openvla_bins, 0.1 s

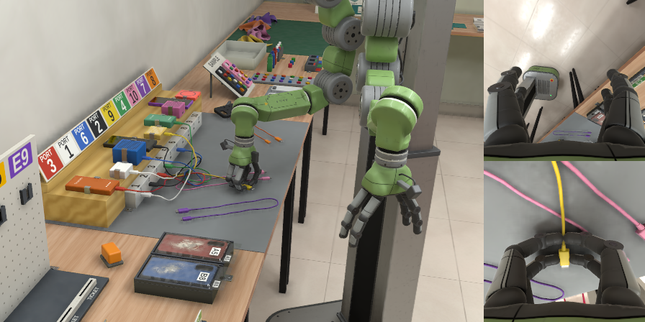R 2 84 2013, -3 91 41, 61 -31 73, 0, tips 18 -8 132, 18 7 132, -18 14 130, -18 -15 130. L 278 138 1278, -3 91 41, -93 13 -36, 126, tips 18 74 147, 18 -74 147, -18 -74 147, -18 74 147. Base. Camera 893, 3 -91 -41

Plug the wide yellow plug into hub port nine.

128 128 127 128 128 128 0 128 132 123 128 122 120 128 121 120 128 135 120 128 128 128 128 128 128 255 128 128 128 128 128 128 128 128 128 128 128 128 128 128 128
